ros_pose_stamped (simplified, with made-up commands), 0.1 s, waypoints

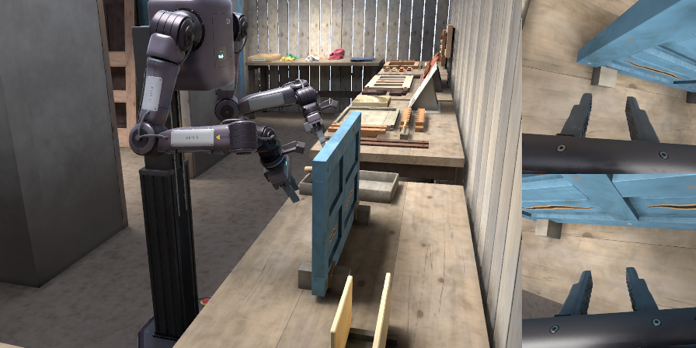R 403 -183 201, 33 43 -84, 22 -90 -37, 40. L 423 204 233, 44 -38 -81, 6 -89 45, 40. Base. Camera 738 -1518 692, -30 91 -30, 95 30 -3
right_pose: {position: {x: 0.4035, y: -0.1825, z: 0.2007}, orientation: {x: -0.957, y: -0.076, z: -0.189, w: 0.208}}
right_gripper: {position: 0.0399}
left_pose: {position: {x: 0.4230, y: 0.2042, z: 0.2329}, orientation: {x: 0.949, y: 0.080, z: 0.212, w: 0.220}}
left_gripper: {position: 0.0399}
base: {forward: 0.0000, left: 0.0000, turn_left: 0.000}

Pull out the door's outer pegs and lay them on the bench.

right_pose: {position: {x: 0.4055, y: -0.2110, z: 0.2307}, orientation: {x: -0.963, y: -0.071, z: -0.173, w: 0.195}}
left_pose: {position: {x: 0.4246, y: 0.1972, z: 0.2604}, orientation: {x: 0.958, y: 0.074, z: 0.193, w: 0.201}}
base: {forward: 0.0003, left: -0.0006, turn_left: 0.000}
